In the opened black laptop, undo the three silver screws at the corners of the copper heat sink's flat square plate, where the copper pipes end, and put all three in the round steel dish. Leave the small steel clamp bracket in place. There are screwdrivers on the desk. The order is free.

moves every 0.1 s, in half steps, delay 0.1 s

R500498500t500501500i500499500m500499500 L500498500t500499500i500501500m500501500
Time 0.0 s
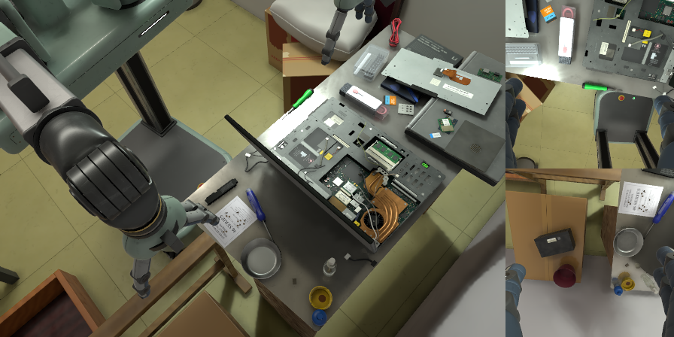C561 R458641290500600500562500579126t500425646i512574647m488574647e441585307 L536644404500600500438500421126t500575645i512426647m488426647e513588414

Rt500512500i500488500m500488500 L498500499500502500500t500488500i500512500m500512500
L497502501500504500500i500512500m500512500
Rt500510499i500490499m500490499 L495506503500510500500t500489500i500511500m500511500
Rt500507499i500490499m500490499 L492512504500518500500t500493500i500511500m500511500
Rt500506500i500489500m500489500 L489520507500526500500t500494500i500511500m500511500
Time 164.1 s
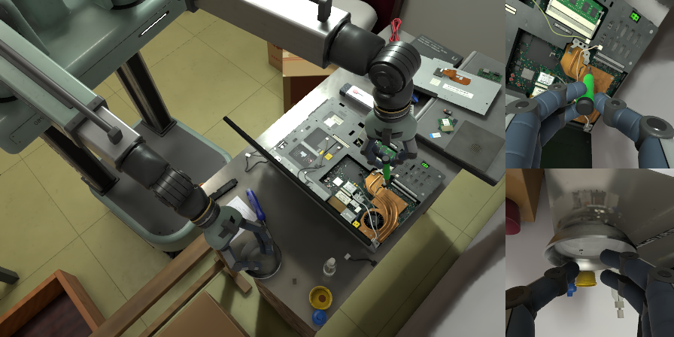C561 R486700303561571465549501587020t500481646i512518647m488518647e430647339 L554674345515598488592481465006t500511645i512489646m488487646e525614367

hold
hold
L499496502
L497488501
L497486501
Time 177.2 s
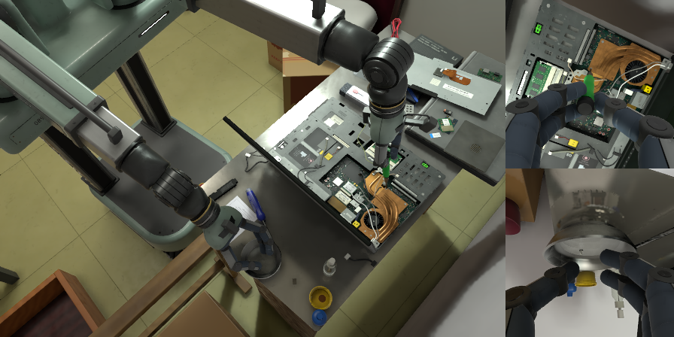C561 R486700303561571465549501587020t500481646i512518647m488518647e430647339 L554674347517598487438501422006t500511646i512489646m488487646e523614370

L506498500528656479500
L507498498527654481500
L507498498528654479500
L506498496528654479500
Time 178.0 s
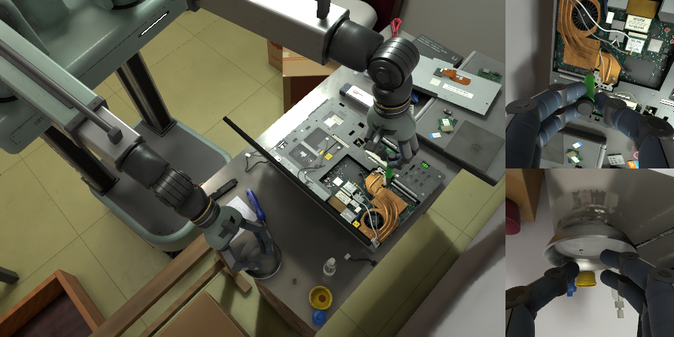C561 R486700303561571465549501587020t500481646i512518647m488518647e430647339 L555674346517598488439520577006t500511646i512489646m488487646e525614369

L498500493528656479500
L496500494527654481500
L496500494527654481500t500485493m500513495
L495500496527654481500
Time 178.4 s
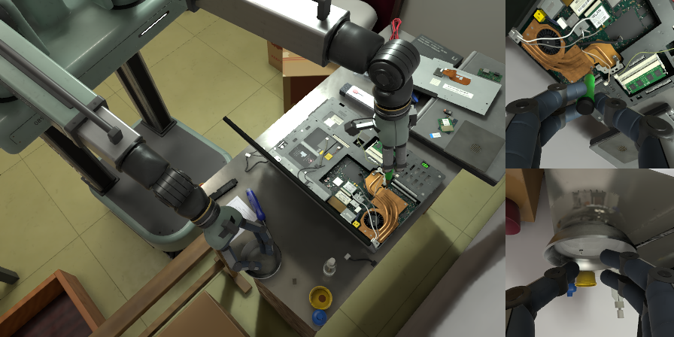C561 R486700303561571465549501587020t500481646i512518647m488518647e430647339 L555674345517598488523508597006t500511646i512489646m488487646e525614368

L495500496526654479500
L492500498526654479500
L492502499526654479500
L493502502528656479500
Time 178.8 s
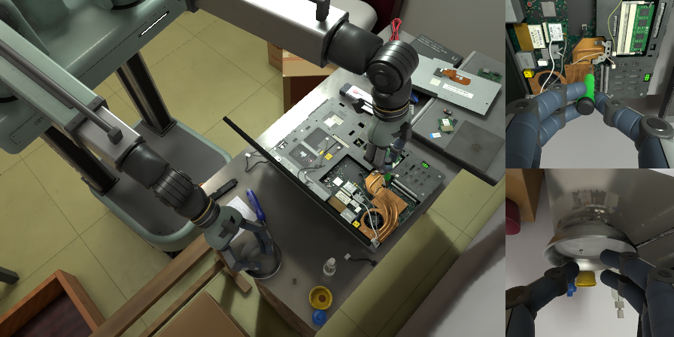C561 R486700303561571465549501587020t500481646i512518647m488518647e430647339 L554674345517598487589490544006t500511646i512489646m488487646e524614368

L494502504525648481500
L497500503519606485500
L499500502511558493500
L500500500
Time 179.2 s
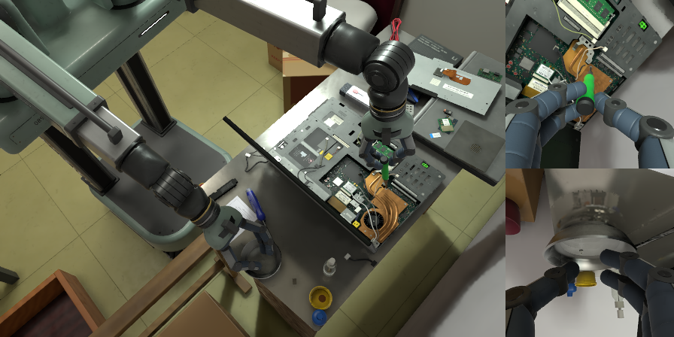C561 R486700303561571465549501587020t500481646i512518647m488518647e430647339 L553674345517598487593480470006t500511646i512489646m488487646e523614368

hold
hold
hold
L503502499492464504500
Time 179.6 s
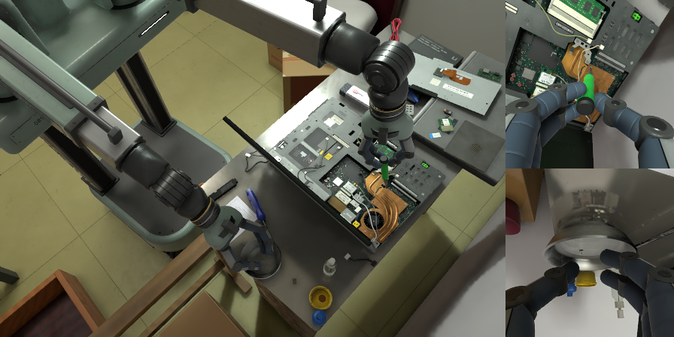C561 R486700303561571465549501587020t500481646i512518647m488518647e430647339 L553674345517598487592480465006t500511646i512489646m488487646e523614368

L503504497486424510500
L505504497481384515500
L507504498477364518500
L506504500475352519500
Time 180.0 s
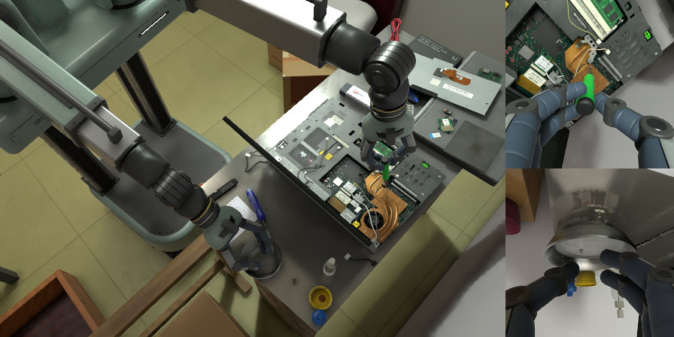C561 R486700303561571465549501587020t500481646i512518647m488518647e430647339 L554674345517598487597485518006t500511645i512489646m488487646e524614368

L508504501472346521500
L508504502472344521500
L508504502472344521500
L505504504472344521500
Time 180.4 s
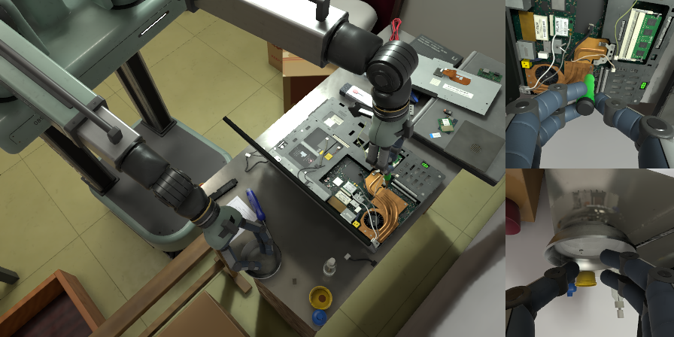C561 R486700303561571465549501587020t500481646i512518647m488518647e430647339 L555674345517598487550502587006t500511645i512489646m488487646e525614368

L505506504472344521500
L504506506472344521500
L502506507472344521500
L500506506472344521500
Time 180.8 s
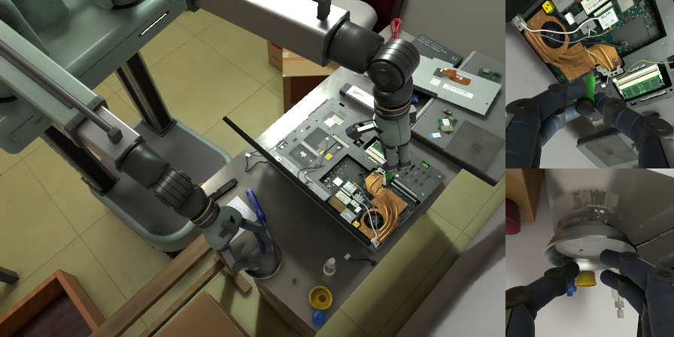C561 R486700303561571465549501587020t500481646i512518647m488518647e430647339 L555674346517598487465518592006t500511645i512489646m488486646e525614369

L498506506472344521500
L498506506472344522500
L496506505472344522500
L496508505472342521500
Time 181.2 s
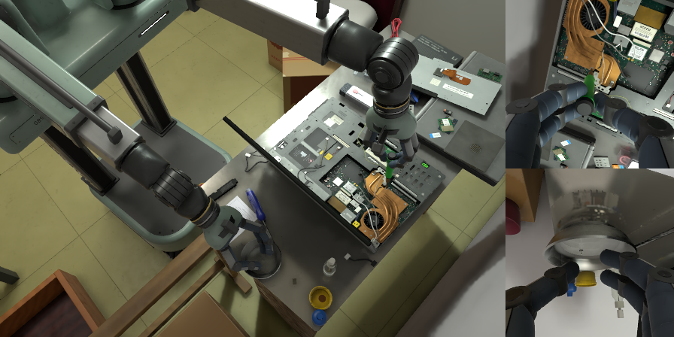C561 R486700303561571465549501587020t500481646i512518647m488518647e430647339 L555674347517598487406520528006t500511645i512489646m488486646e525614370

L495508503472342521500
L494506500472344521500
L494506498472344521500
L495506496472344521500
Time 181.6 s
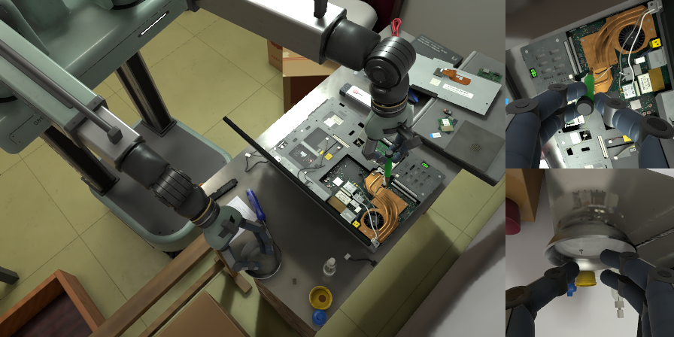C561 R486700303561571465549501587020t500481646i512518647m488518647e430647339 L554674347517598487418507443006t500511645i512489646m488486646e524614370

L495506496472344521500
L496506494472344521500
L496506494472344521500
L498506493472344522500
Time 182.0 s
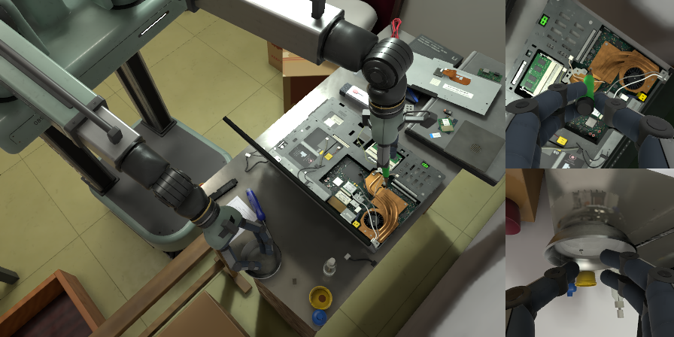C561 R486700303561571465549501587020t500481646i512518647m488518647e430647339 L553674347517598487492489401006t500511645i512489646m488487646e523614370

L498506493474352521500
L500506494481392515500
hold
L501506498497476503500
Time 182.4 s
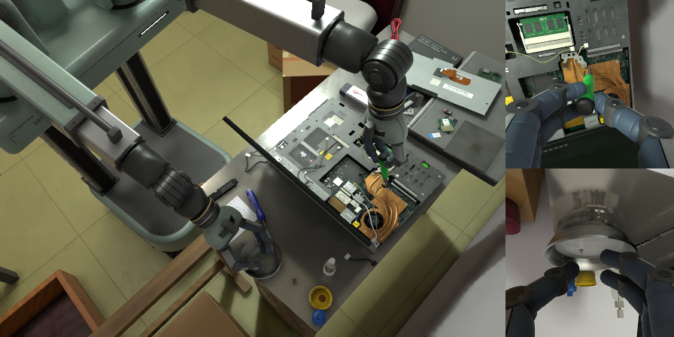C561 R486700303561571465549501587020t500481646i512518647m488518647e430647339 L553674346517598487555480419006t500511645i512489646m488487646e523614369

hold
hold
hold
L502502501
L500500500
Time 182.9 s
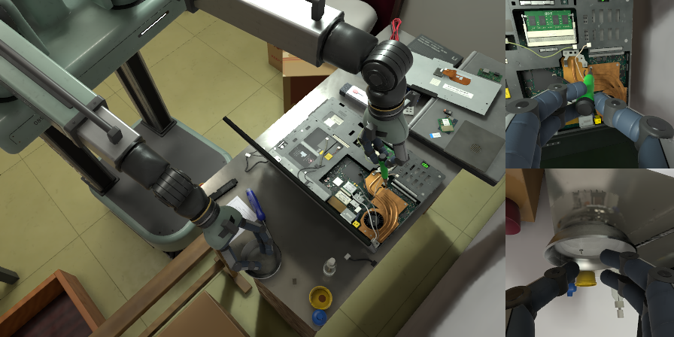C561 R486700303561571465549501587020t500481646i512518647m488518647e430647339 L553674346517598488558480421006t500511645i512489646m488487646e523614369

L500498500
L500496500
hold
Lt500487494i500509496m500511495
L500496500
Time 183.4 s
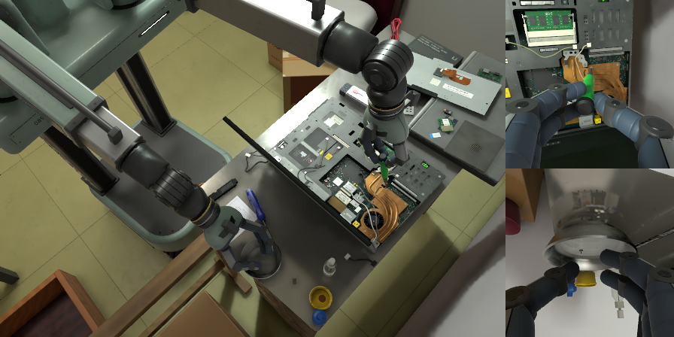C561 R486700303561571465549501587020t500481646i512518647m488518647e430647339 L553674346517598488558480421006t500511645i512489646m488487646e523614369

hold
L500494500m500512496
L500492500
L498488499
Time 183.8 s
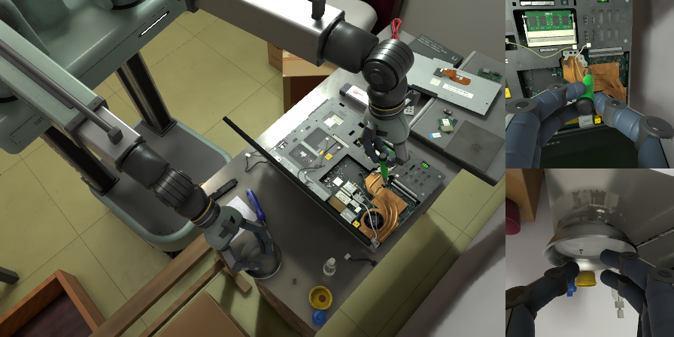C561 R486700303561571465549501587020t500481646i512518647m488518647e430647339 L553674346517598488558480421006t500511645i512489646m488486646e523613369

L496484499
L494482500
L494480500
hold
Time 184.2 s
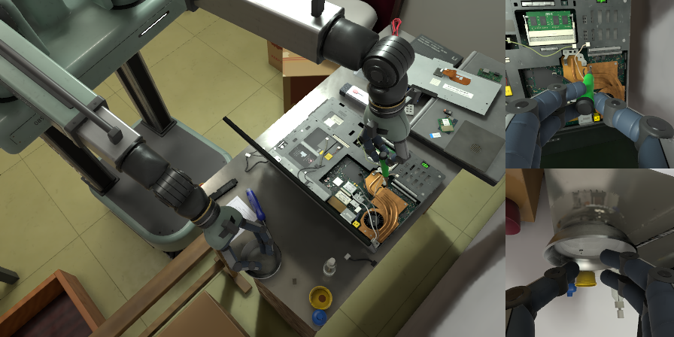C561 R486700303561571465549501587020t500481646i512518647m488518647e430647339 L552671346517598488558480421006t500511645i512489646m488486646e522611369

hold
L498496499
hold
hold
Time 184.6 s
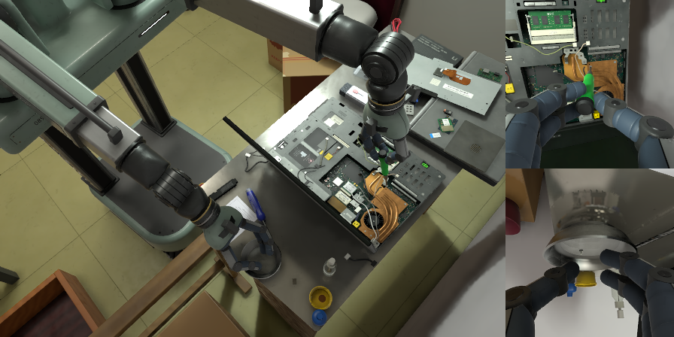C561 R486700303561571465549501587020t500481646i512518647m488518647e430647339 L552670346517598488558480421006t500511645i512489646m488486646e522610369

L500492500
L500482500
L500458500500502500500
L498434499501506498500
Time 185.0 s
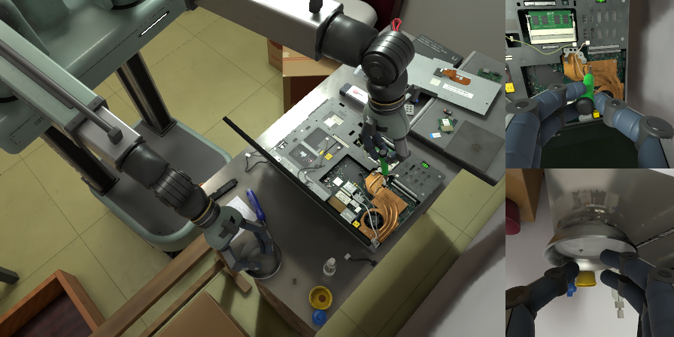C561 R486700303561571465549501587020t500481646i512518647m488518647e430647339 L552669346517598488558480421006t500511645i512489646m488486646e522608369

L494408498501512496500
L487392496503518497500
L480380491503522497500
L469376486503526497500
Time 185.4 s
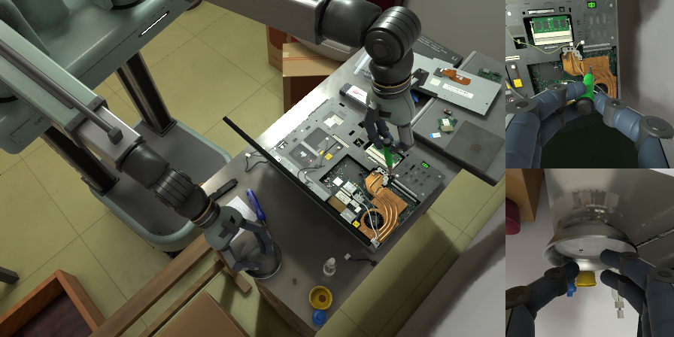C561 R486700303561571465549501587020t500481646i512518647m488518647e430647339 L551654345517598487552480417006t500511645i512489646m488486646e520595368

L458378480503526497500
L445382474503526499500
L436388469503526499500
L429394465500524500500
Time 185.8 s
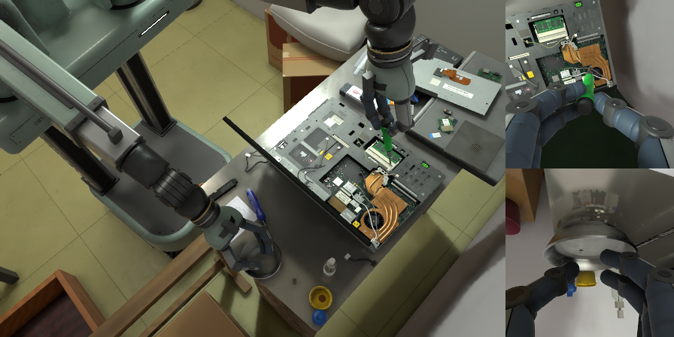C561 R486700303561571465549501587020t500481646i512518647m488518647e430647339 L544635342517598486539481410006t500511645i512489646m488486646e514578365

L422400460499524502500
L417404458499524502500
L414410455499526504500
L410416454499526504500
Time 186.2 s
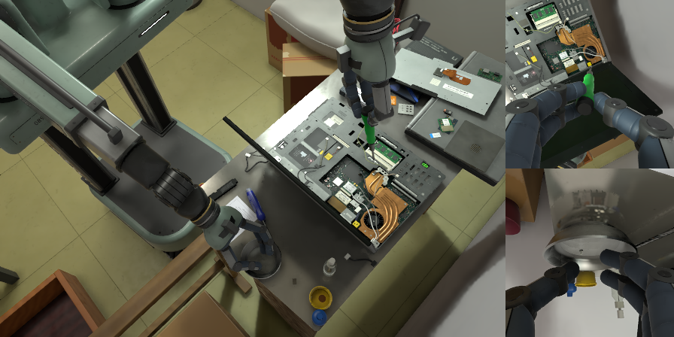C561 R486700303561571465549501587020t500481646i512518647m488518647e430647339 L531618335515598484526481405006t500511645i512489646m488486646e504565361

L407426451499528504500
L403438448499530504500
L400460445498534506500
L396486443500536506500
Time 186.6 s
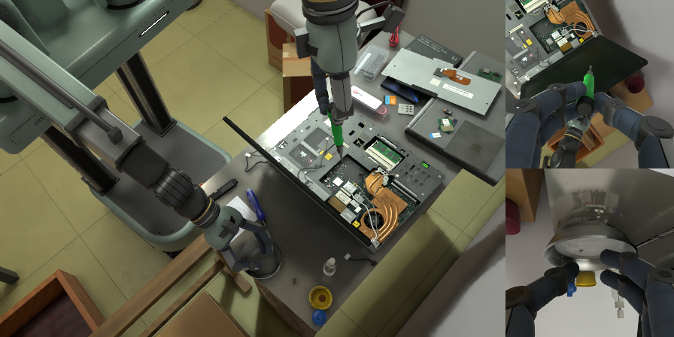C561 R486700303561571465549501587020t500481646i512518647m488518647e430647339 L516606327510598481511480403006t500511645i512489646m488486646e493555355

L400518445501534504500
L403546448503534505500
L412572453505532504500
L421588458508530502500
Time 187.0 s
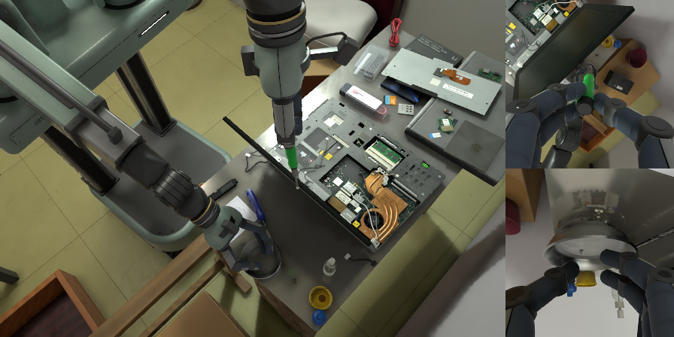C561 R486700303561571465549501587020t500481646i512518647m488518647e430647339 L499610318504598481492481402006t500511645i512489646m488486646e482560347

L434602462508526501500
L445610468511526499500
L457616471511526497500
L466620474513526498500
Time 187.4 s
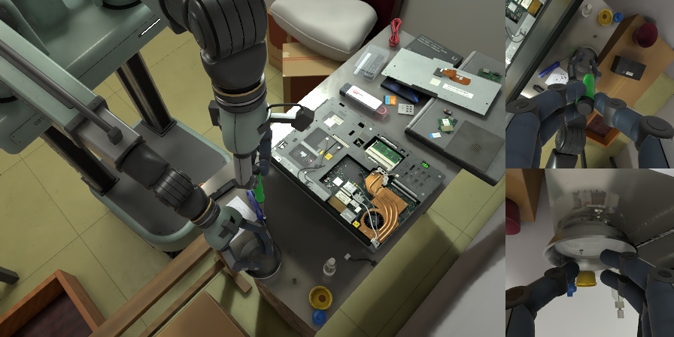C561 R486700303561571465549501587020t500481646i512518647m488518647e430647339 L488627311501599486476487404006t500511645i512489646m488486646e475575340

L478624478515524499500
L485624481515522499500i500510496m500513495
L492620485513518498500t500486494i500511496
L498614487509514497500t500485493m500514494
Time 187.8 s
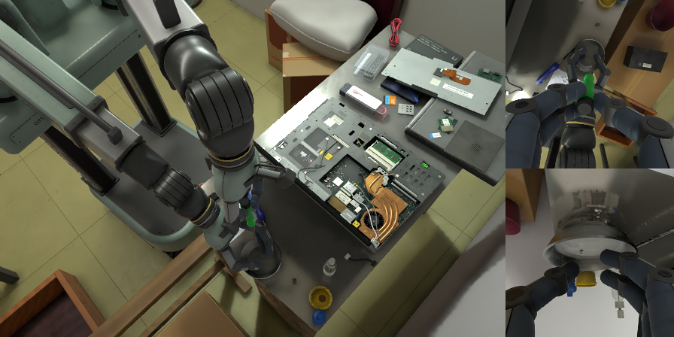C561 R486700303561571465549501587020t500481646i512518647m488518647e430647339 L484650307500600495462496408006t500511645i512489646m488486646e473592332

L501602490507510498500
L502590492i500511495
L502574494
L501560496
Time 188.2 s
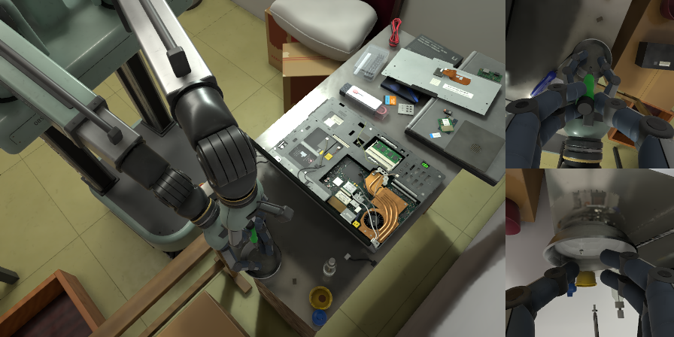C561 R486700303561571465549501587020t500481646i512518647m488518647e430647339 L484665306501600499458499409006t500511645i512489646m488487646e473606329

L501542496
L501526498
L503512499
hold
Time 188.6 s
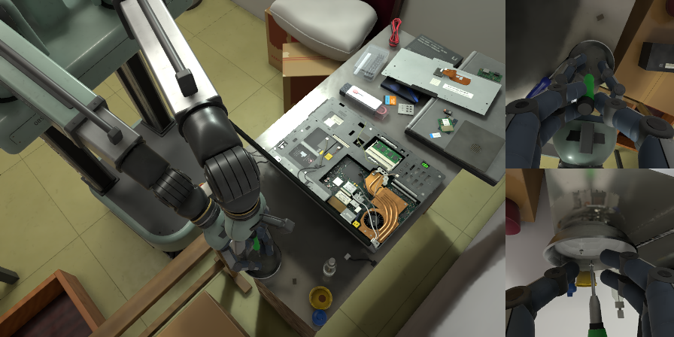C561 R486700303561571465549501587020t500481646i512518647m488518647e430647339 L485672305501600498458499409006t500511645i512489646m488487646e473611329

hold
hold
hold
hold
Rt500505500i500494500m500494500 L501498498
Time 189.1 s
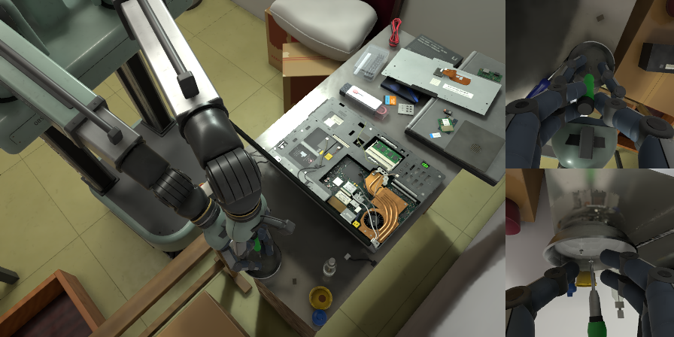C561 R486700303561571465549501587020t500481646i512518647m488518647e430647339 L485672305501600498458499409006t500511645i512489646m488487646e473611329

L501500496
Rt500505500i500494500m500494500
Rt500505500i500494499m500493499
Rt500505500i500494500m500494500 L500498500
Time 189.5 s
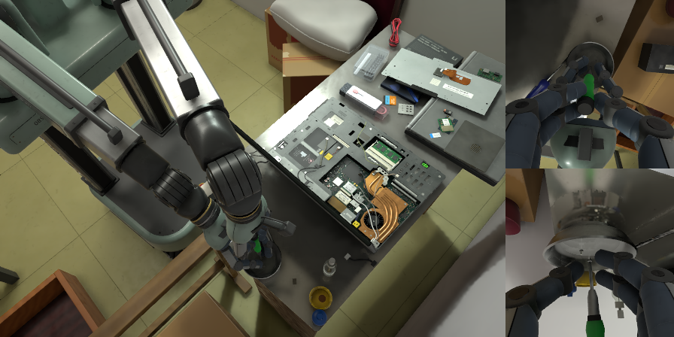C561 R486700303561571465549501587008t500487646i512512647m488511647e430647339 L485673305501600498458499409006t500511645i512489646m488487646e473611328

Rt500505500i500494500m500494500
Rt500505500i500495500m500495500
Rt500501499i500498499m500498499
Rt500504498i500496498m500496498
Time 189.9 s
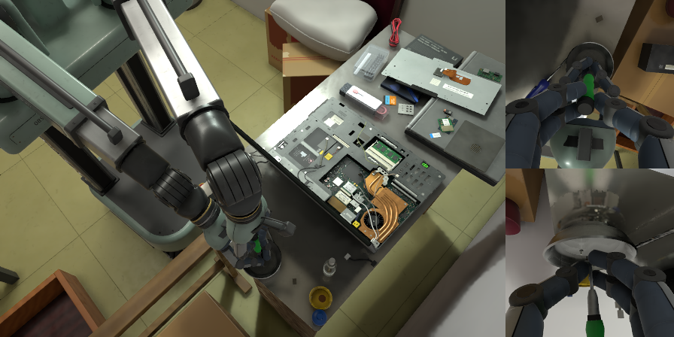C561 R486700303561571465549501587000t500492646i512507647m488505647e430647339 L485673305501600498458499409006t500511645i512489646m488487646e473611328

Rt500507496i500494497m500495497
Rt500506497i500495498m500496498
Rt500505498m500497499
hold
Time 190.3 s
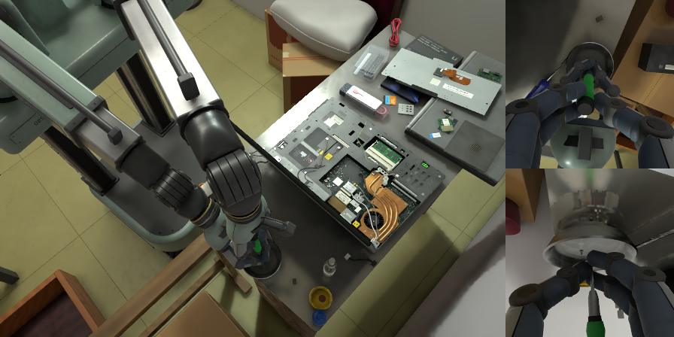C561 R486700303561571465549501587000t500493644i512505646m488503645e430648339 L485672305501600498458499409006t500511645i512489646m488487646e473611328

hold
Rt500505498 L500494500
Ri500495498 L499490502
L499486502
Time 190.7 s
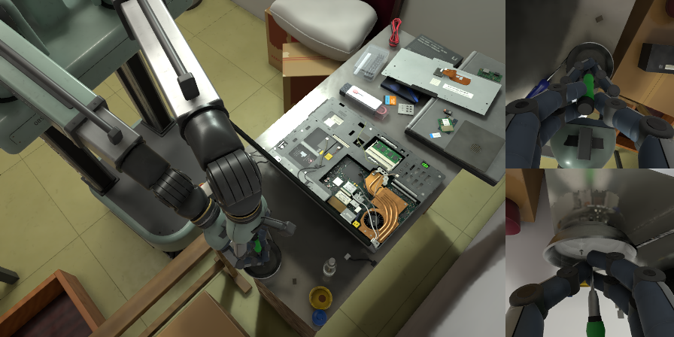C561 R486700303561571465549501587000t500493645i512505646m488503645e430647339 L485672305501600498458499409006t500511645i512489646m488487646e473611328

Rt500505498m500497499 L499482502
Rt500505498 L499476502
Rt500503498i500498499m500498499 L499470502
Rt500504498m500497499 L499466504
